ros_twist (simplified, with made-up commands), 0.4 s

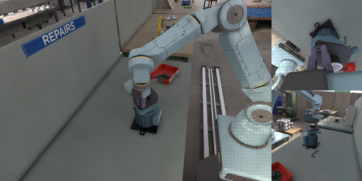R 535 140 185, 0 1 -100, 91 -42 0, 11. Camera 388 629 648, 26 -75 -61, -96 -29 -6

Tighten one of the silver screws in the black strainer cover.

twist: {linear: {x: 0.008, y: 0.007, z: -0.002}, angular: {x: 0.00, y: 0.02, z: -2.01}}
gripper: {position: 0.008}
